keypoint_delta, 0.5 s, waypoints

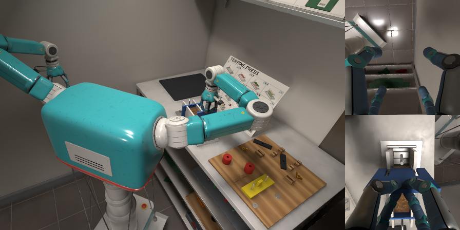R 225 650 870, 0 100 -4, -92 2 40, 10, tips 0 -12 123, 12 0 123, 0 12 124, -12 0 123. L -601 642 1025, 0 100 0, -95 0 30, 89, tips 0 51 123, 51 0 123, 0 -51 123, -51 0 123. Base. Camera 831, 4 62 78, 100 -6 0

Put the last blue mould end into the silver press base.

R500512500492501504509501496t500508496i486500493m502486493r512500494 L500500500495500501504500498t500500500i501500500m500500500r500500500 B500500500
